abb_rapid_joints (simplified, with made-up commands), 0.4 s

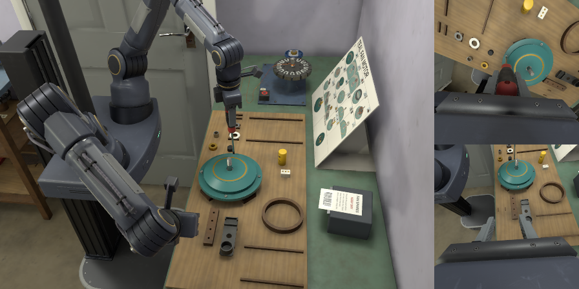R joints 50 26 9 78 15 93 -132, 389 -419 212, 1 71 -71, 100 -2 0, 50. L joints -30 40 5 85 -22 68 65, 452 -19 200, 0 1 -100, 34 -94 -1, 31. Torso joints 529. Base. Camera 605 -986 958, -15 74 -66, 99 15 -6
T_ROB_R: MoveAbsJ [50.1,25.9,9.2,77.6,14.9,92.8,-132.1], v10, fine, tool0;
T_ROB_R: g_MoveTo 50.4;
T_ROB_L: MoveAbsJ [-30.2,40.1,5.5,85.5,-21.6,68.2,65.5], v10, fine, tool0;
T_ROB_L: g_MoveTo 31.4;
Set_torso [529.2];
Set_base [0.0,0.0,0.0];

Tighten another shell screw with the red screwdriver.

T_ROB_R: MoveAbsJ [50.1,25.9,9.2,77.5,14.9,92.9,-132.0], v10, fine, tool0;
T_ROB_L: MoveAbsJ [-21.0,41.0,18.9,86.3,-30.1,70.2,15.7], v150, fine, tool0;
T_ROB_L: g_MoveTo 0.0;
Set_base [0.0,-0.2,0.0];
